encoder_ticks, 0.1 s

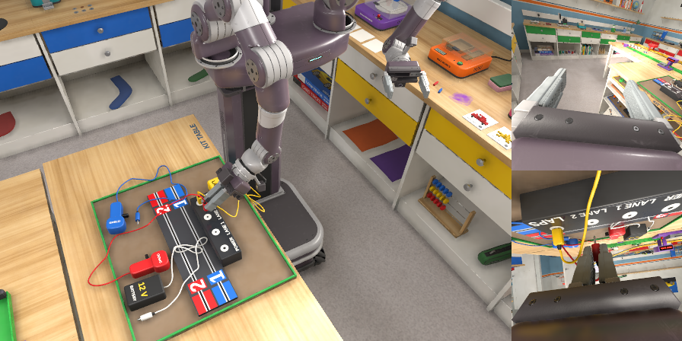R joints -6 52 64 74 88 -54 12, 301 -344 106, 1 -82 -58, 100 2 -1, 13. L joints 78 81 -5 132 -102 -79 152, 306 306 271, 88 -46 -7, -47 -89 -2, 94. Torso joints 848. Base. Camera 1043 -536 1034, -62 29 -73, 44 90 -2
1977,2639,2779,2887,3054,1430,2180,13,2931,2967,1988,3551,890,1145,3775,94,848,0,0,2048

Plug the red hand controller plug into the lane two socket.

1976,2649,2778,2879,3056,1431,2181,0,2931,2967,1988,3551,891,1145,3775,94,848,0,0,2048
